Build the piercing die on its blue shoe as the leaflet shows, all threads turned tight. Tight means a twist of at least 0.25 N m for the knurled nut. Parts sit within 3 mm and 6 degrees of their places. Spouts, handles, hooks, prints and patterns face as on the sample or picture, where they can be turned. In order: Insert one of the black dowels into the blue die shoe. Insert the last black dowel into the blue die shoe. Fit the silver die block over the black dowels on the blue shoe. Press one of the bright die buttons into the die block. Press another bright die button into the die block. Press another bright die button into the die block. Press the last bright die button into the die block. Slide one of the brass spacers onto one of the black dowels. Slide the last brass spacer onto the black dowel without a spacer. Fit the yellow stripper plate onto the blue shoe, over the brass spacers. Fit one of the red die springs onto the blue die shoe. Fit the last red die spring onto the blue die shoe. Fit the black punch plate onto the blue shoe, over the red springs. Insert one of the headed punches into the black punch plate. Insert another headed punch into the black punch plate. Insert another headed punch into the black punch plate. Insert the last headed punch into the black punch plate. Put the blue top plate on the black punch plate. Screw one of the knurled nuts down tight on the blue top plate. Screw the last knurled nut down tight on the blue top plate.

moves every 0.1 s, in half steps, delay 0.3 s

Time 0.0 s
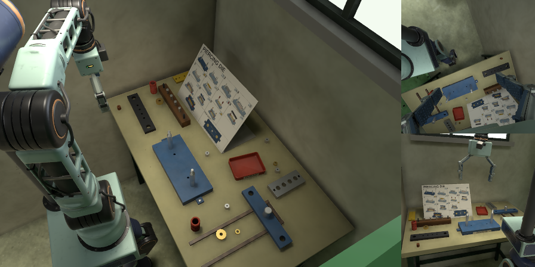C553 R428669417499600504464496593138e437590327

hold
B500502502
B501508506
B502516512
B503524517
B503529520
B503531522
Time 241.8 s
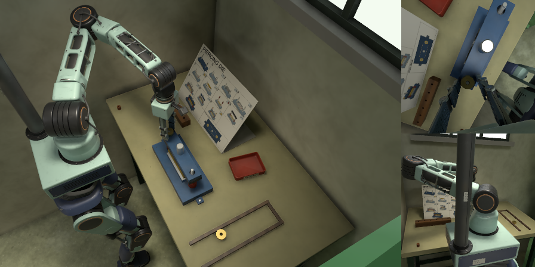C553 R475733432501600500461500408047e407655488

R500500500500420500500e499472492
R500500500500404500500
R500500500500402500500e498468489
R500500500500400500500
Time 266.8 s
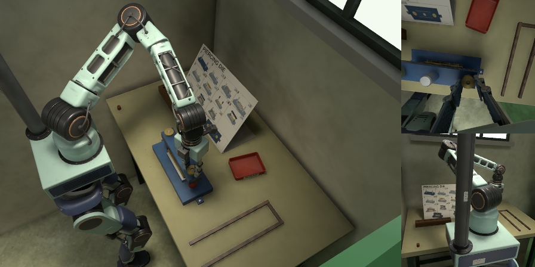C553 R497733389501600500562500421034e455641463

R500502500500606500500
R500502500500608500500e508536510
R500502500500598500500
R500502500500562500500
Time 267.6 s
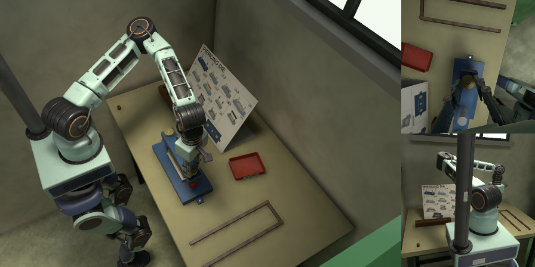C553 R497733389501600500435500424034e458653467

hold
hold
hold
R500500500500492500500
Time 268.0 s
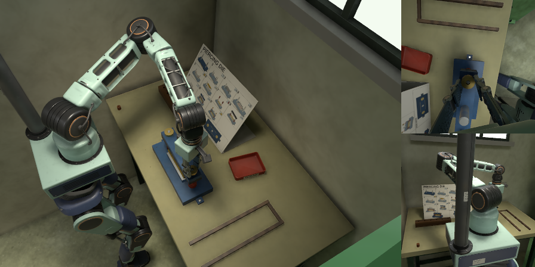C553 R497733389501600500434500425041e458653467

R500498500500454500500e498488496
R501498498500414500500
R501498498500398500500e495470489
R500500500500394500500
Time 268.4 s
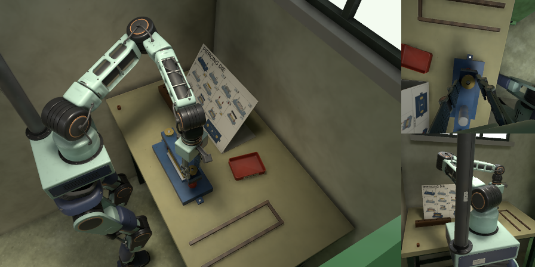C553 R497733389501600500446500416047e458652467

R499500502500394500500e492468490
R500498500500394500500
R500500500500392500500e492464484
R500500500500390500500
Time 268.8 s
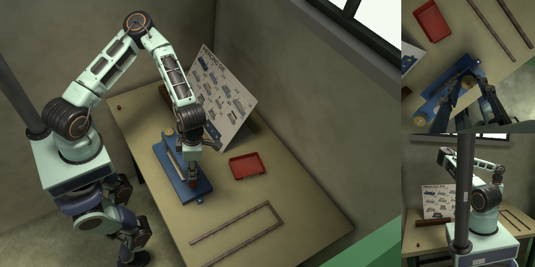C553 R497733389501600500523500403047e456644465

R498500499500392500500e490462483
R500498500500394500500
R500500500500392500500e491462479
R500500500500392500500
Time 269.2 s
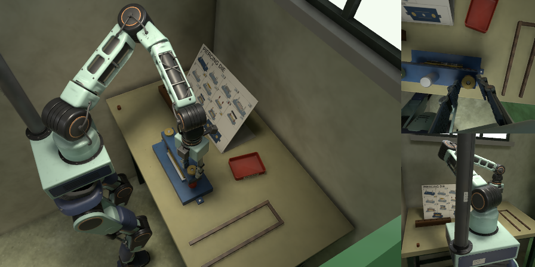C553 R497733389500600500587500451047e454636461

R500500500500392500500
R500500500500390500500e486458471
R500500500500394500500
R500500500500392500500e487460466
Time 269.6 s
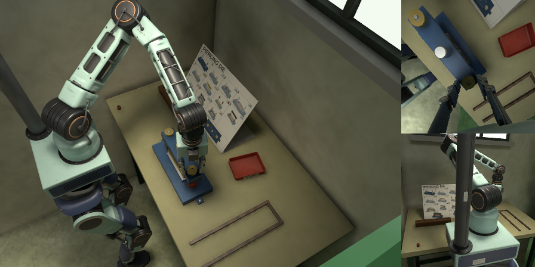C553 R497733389500600500595500531047e452626455

R501498498500394500500
R500500500500392500500e486462461
R500500500500392500500
R498500499500392500500e486464458
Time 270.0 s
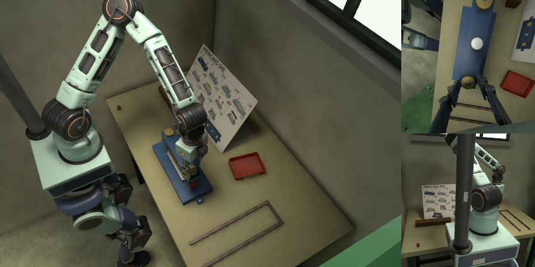C553 R497733389500600500543500590047e449618447

R500500500500392500500
R500500500500392500500e488468455
R500498500500392500500
R500500500500398500500e489476460
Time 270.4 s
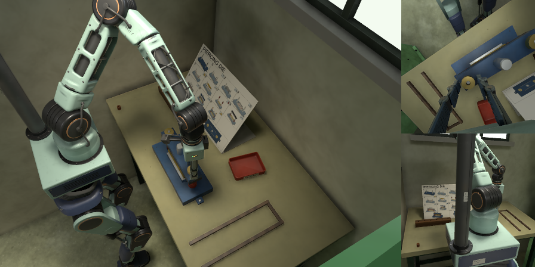C553 R497733389499600500463500593047e447610437

R500500500500438500500
R500500500500480500500
hold
R500500500500502500460
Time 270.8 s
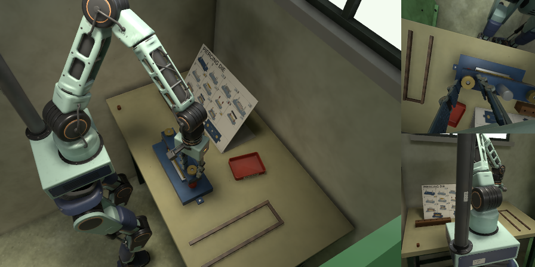C553 R497733389500600500413500549047e445605429

R500500500500502500460
R500500500500500500460
R500500500500500500463
hold
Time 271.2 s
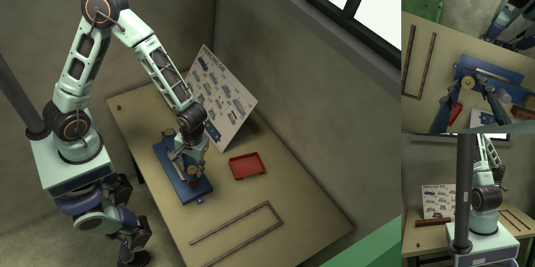C553 R497733389500600500412500548037e444605429

hold
R500500500500508500500
R500500500500544500500
R500500500500580500500e507518535
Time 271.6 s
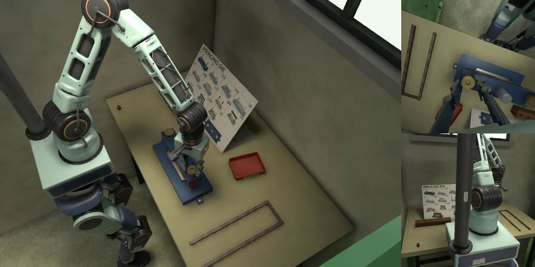C553 R497733389500600500412500548035e445605429

R500500500500598500500
R500500500500600500500e512528545
R500500500500600500500
R500500500500600500500e512534545
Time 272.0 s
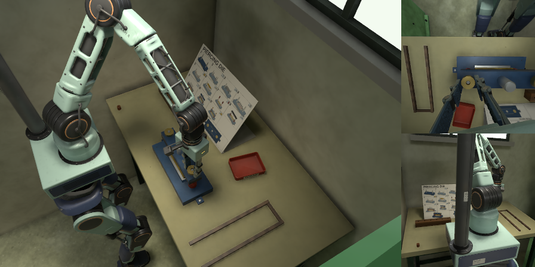C553 R497733389500600500447500585035e446608435

R500500500500600500500
R500500500500600500500e513536541
R500500500500602500500
R500500500500600500500e512540538
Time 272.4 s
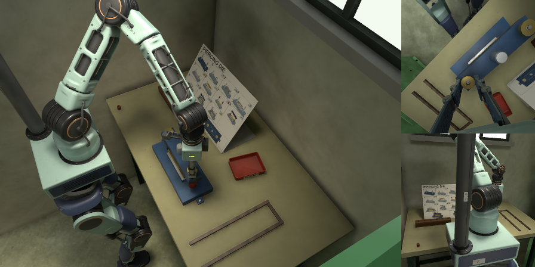C553 R497733389500600500520500598035e449615444

R500500500500600500500
R500500500500598500500e513540534
R500500500500600500500
R500500500500600500500
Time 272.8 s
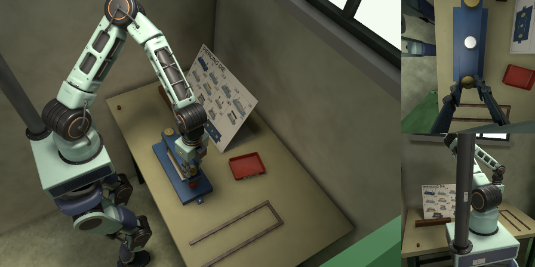C553 R497733389500600500583500556035e451624453

R500500500500598500500e509540526
R500500500500600500500
R500500500500602500500e510542524
R500500500500602500500
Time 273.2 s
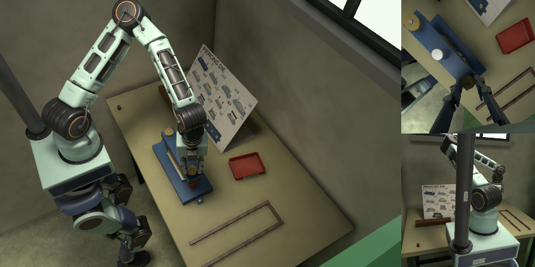C553 R497733389500600500599500484035e454632459

R500500500500600500500
R500500500500600500500e508538516
R500500500500598500500
R500500500500602500500e508536513
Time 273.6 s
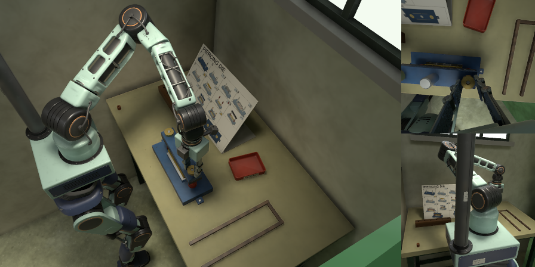C553 R497733389501600500559500419035e456641463

R500500500500602500500
R500500500500602500500e508532510
R500500500500600500500
R500500500500594500500e507532507
